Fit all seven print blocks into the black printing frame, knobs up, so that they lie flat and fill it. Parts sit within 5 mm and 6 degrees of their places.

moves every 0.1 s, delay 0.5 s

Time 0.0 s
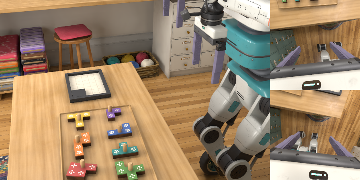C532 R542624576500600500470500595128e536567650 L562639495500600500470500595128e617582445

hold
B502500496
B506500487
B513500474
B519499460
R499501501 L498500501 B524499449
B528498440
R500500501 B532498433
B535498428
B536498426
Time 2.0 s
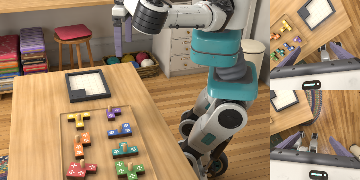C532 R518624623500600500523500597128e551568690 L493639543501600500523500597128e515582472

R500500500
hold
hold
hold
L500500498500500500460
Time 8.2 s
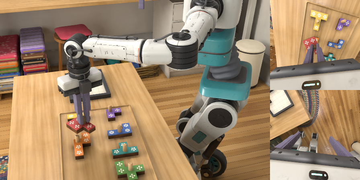C532 R516624631500600500531500595128e555568695 L462671473499600499585501552013e534599452

L496500555501532500500e469494523
L496499555501532500500
L496500556501532500500
L495500556500532500500
L495500555500532500500
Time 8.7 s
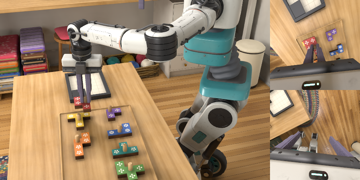C532 R516624631500600500531500595128e555568695 L460671500500600499600500499013e520597460

L496500555501532500500
L496500555501532500500e475496541
L496499555501532501500
L496499554501531501500
L497502547500527500500
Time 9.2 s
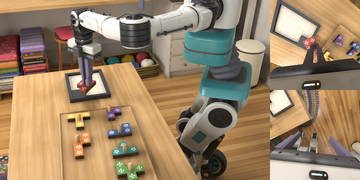C532 R516624631500600500531500595128e555568695 L457672534500600499577499436013e502594475

L497506537500521500500
L498513525501513501500
L498520514501507501500
L499523506e498509508
L500522503e498507505
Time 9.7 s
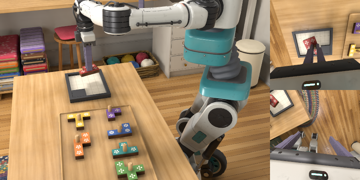C532 R516624632500600500531500595128e555568695 L455671564500600500526500404013e489593498

L500513501
L500504500
hold
hold
L501501500500499500500
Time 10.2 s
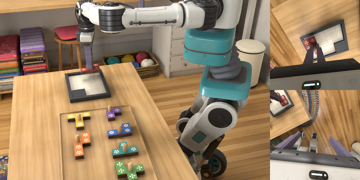C532 R516624631500600500531500595128e555568695 L454680576500600499503499400013e486598510

L501503501500498500500
L501505501500498499500
L500505501
L500506501
L501506501
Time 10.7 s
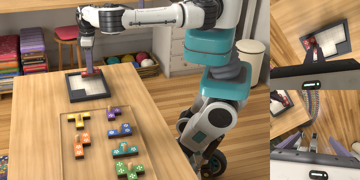C532 R516624631500600500531500595128e555568695 L454683577500600500504500400013e486599511

L501505501
L501503501
L501502501
hold
hold
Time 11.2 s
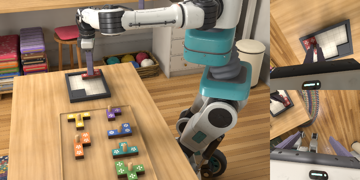C532 R516624631500600500531500595128e555568695 L455686577501600500506500400013e485600511

L501502501500500500510
hold
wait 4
L500494500
L500483500
L501476496
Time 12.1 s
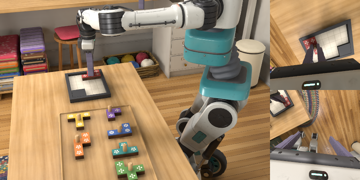C532 R516624631500600500531500595128e555568695 L455687578500600500506500400023e485601512

L504477488
L508483477500498500517
L511489466500495500500e510490466
L514495458500494499500e515493458
L516498453500493499500e519496456
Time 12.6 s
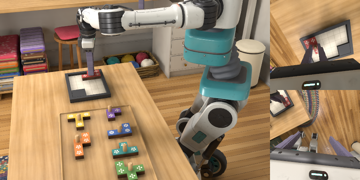C532 R516624631500600500531500595128e555568695 L455685578500600500506500400023e485600511

L517500450500492500500
L517500449500491500500
L517500449499491499500
L517500450499491499500
L517500450499492499500
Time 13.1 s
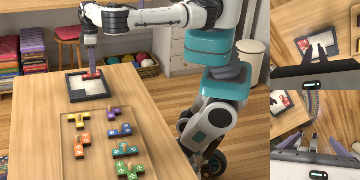C532 R516624632500600500531500595128e555568695 L460676563500600500512500401023e490595496

L517500449499492499500
L516500450500491500500
L516500450500491500500
L517501449499492499500
L517501449499492499500
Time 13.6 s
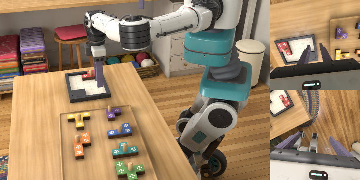C532 R516624631500600500531500595128e555568695 L469676536500600500528501404040e506596471

L517500450500492500500
L517500450500491500500
L517500450499491499500
L516500450499492499500e539507495
L516500450499492500500e539509497
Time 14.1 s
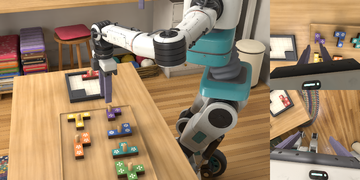C532 R516624631500600500531500595128e555568695 L478676508500600500543500410040e530599454

L517501449499491500500e536506499
L516502452499492500500e528504501
L514504459500493500500
L510507468500495500500
L507508479499497500500
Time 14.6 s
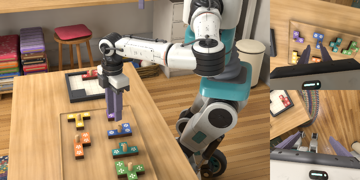C532 R516624631500600500531500595128e555568695 L486676483500600501555500417040e555603448

L504506489499498500500
L501502496
hold
hold
L500509500
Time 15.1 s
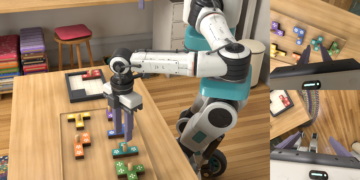C532 R516624631500600500531500595128e555568695 L495677458500600501567501426040e570605448

L500518500500500499488
L500520500
L500516500e498503500
L500508500
L500502500
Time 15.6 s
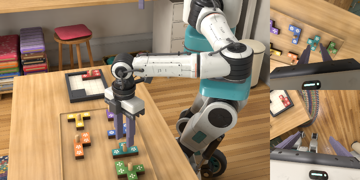C532 R516624632500600500531500595128e555568695 L496679454500600500569500427040e571605448

hold
L500500500500500501472
hold
L500500500500500500500
hold
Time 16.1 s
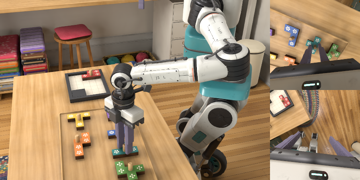C532 R516624631500600500531500595128e555567695 L496687454501600500569500427028e569605448

hold
hold
L500492500
L500483500
L500475502
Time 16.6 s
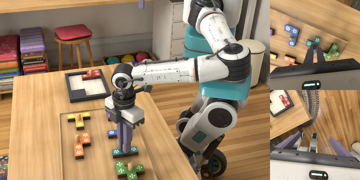C532 R516624631500600500531500595128e555568695 L496687454500600500569500427013e570605448

L498471506500499500500
L493474516500492500500e493500499
L487480527500484499500e484502498
L482488538500474499500
L479494546500467500500
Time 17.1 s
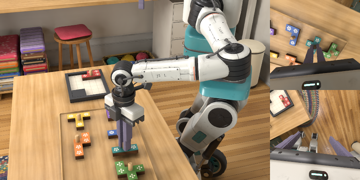C532 R516624631500600500531500595128e555568695 L496684454500600500569500427013e570605448

L478498550500463500500
L478500551501462500500
L478501550501462500500
L478500550500462500500
L477500550500462501500
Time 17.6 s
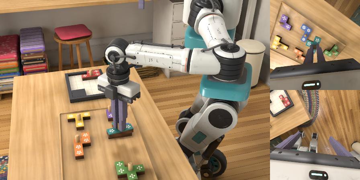C532 R516624631500600500531500595128e555568695 L492672463500600500580500440013e564604448

L477500550501462501500e454492517
L478500550501462500500e455490521
Re501498501 L478500549501462500500e454489526
L477500549500462501500
L477499549500462501500
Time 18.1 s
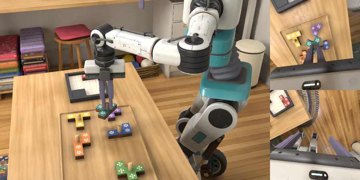C532 R516624631500600500531500595128e555568695 L479671492501600499599499513013e540601450

L478500550501462500500
L477500550501462501500
L478500550500462501500e468495540
L478499550500463501500e470496544
L477499550501463501500e474498545
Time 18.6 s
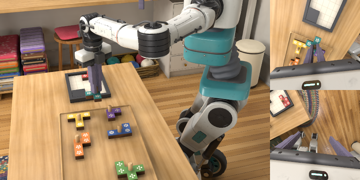C532 R516624632500600500531500595128e555567695 L468671517501600499572500569013e515596463

L478500550501462500500e477499548
L478500549500462500500e481500550
L478500548500464501500e485502550
L481502541500469501500e490502545
L484505533501476501500
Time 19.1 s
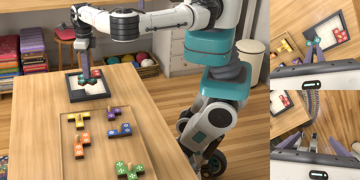C532 R516624631500600500531500595128e555567695 L455671545501600499509501600013e495594486

L489511522501485502500
L494517513500492501500
L497521506
L498520503
L499512500
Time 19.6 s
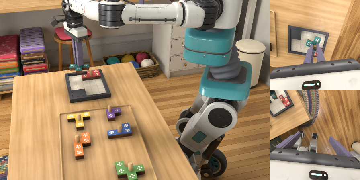C532 R516624632500600500531500595128e555567695 L443672573501600499439501579013e485594513

hold
hold
hold
hold
L500501500
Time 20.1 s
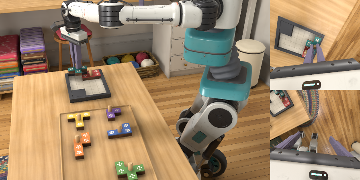C532 R516624631500600500531500595128e555567695 L439681581501600500428501569013e484599523

L500502500500499500500
L500505500
L500506500
L501504500
hold
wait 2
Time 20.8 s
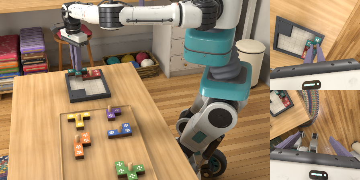C532 R516624631500600500531500595128e555567695 L439682581500600500428500569013e484600523

L499503500
L499507500
L500508501500501500500
L501506501
hold
hold
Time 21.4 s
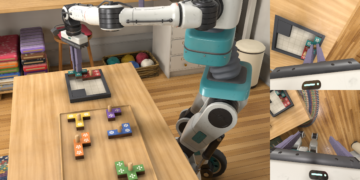C532 R516624631500600500531500595128e555567695 L439684581500600500427500569013e484601523

hold
L500500500500500500510
hold
hold
hold
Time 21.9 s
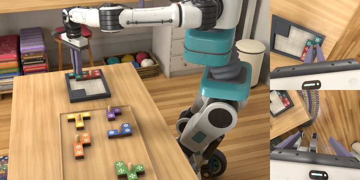C532 R516624631500600500531500595128e555567695 L439687581500600500428500569013e484603523

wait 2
L500494500
L500484500
L501478496
Re500499500 L502479488500501500500e501486485
L503484476500506500517e502488475
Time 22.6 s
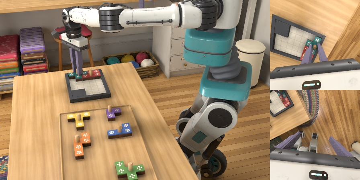C532 R516624631500600500531500595128e555567695 L439687581500600500428500569023e484603523

L506490463500512500500e505491463
L508495453500517500500e509494454
L509498448500522499500e513497452
L509499447500524499500e515499455
L509500446500524499500e519501455
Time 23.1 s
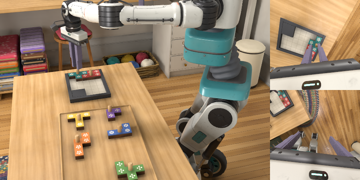C532 R516624632500600500531500595128e555567695 L440678577500600500429500571023e484598520

L508500445500525500500e521500458
L509500445499525500500
L509500446499524499500
L509500446499524499500
L509501446499525500500
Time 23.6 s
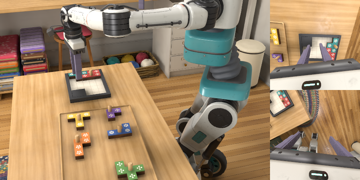C532 R516624631500600500531500595128e556567695 L444676554500600500456500590040e490595495

L509500446500525500500
L508502449500523499500
L507505455499520500500
L505507466499515500500
L503507478499510500500
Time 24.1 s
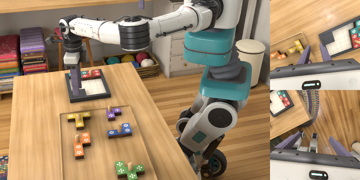C532 R516624632500600500531500595128e556567695 L449676524500600500501500600040e504596474

L502506488499505500500
L501503495
L500500499500500500500
hold
hold
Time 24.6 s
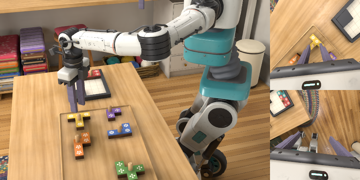C532 R516624631500600500531500595128e556567695 L453678497500600500541500591040e517598461

L500510500
L500519500500500500488
L500520500
L500515500
L500509501
hold
